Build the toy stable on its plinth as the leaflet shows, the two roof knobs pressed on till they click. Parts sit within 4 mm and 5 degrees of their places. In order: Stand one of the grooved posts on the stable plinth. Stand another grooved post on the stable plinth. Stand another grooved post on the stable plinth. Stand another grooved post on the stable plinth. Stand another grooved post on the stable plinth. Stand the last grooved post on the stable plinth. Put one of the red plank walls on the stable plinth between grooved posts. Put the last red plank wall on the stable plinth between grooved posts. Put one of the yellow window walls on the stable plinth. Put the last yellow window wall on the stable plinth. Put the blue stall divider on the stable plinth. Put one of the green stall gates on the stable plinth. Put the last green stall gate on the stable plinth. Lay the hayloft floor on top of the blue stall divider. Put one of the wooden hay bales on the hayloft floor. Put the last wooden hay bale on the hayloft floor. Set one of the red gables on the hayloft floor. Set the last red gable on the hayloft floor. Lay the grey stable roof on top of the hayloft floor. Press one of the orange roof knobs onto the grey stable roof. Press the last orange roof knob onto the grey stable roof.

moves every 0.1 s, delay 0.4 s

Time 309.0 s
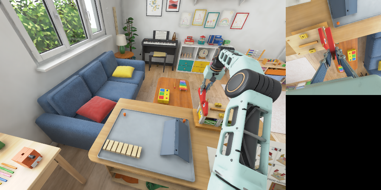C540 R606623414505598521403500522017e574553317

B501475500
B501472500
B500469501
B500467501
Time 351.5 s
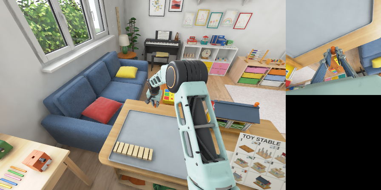C540 R525660415513594532408500540018e528545321

R551484498500498500500
R553483497500498500500
R553483497500498500500
R553483497500497500500
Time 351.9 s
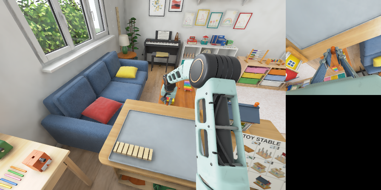C540 R548653413513594532407500536018e544540317

R553484497500497500500
R552484497500498500500
R552484498500498500500
R553483498500498500500
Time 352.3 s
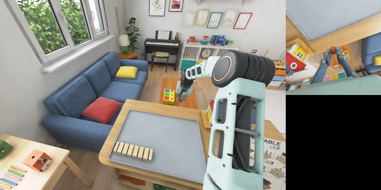C540 R571646412511594532406500533018e557538313

R553483498500498500500
R553484497500498500500
R553484497501498500500
R553485497501498500500
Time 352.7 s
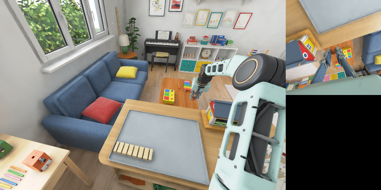C540 R597637410510594532404500529018e572541308

R551488498500498499500
R546493499500498499500
R532506499
R520516499501499499500
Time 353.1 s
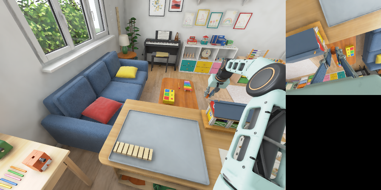C540 R617631409508594533403500526018e580545307

R508518500
R502513500500500500500
R500506500
hold
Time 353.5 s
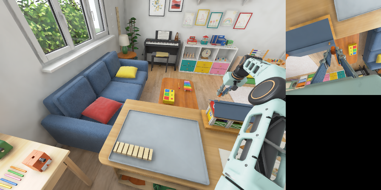C540 R637630408508594533403500523018e589557309

R499500500
hold
hold
hold
